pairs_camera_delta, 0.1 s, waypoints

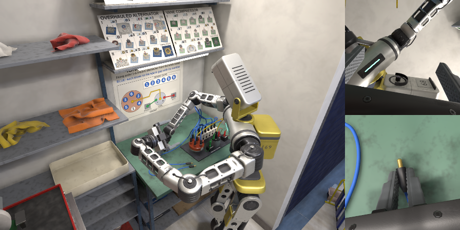R -109 290 1508, -42 89 17, -58 -41 70, 14. L -1 88 1075, 72 -25 65, -39 -92 9, 110. Base. Camera 1043, -1 -86 -52

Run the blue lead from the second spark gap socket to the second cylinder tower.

R: position x=+7 y=-66 z=-28 rotation rx=-1.6 ry=+10.3 rz=-3.1 grip=-14 | L: position x=+0 y=+1 z=+0 rotation rx=-0.1 ry=-0.4 rz=+0.4 | base forward=+0 left=+0 turn_left=+0.0
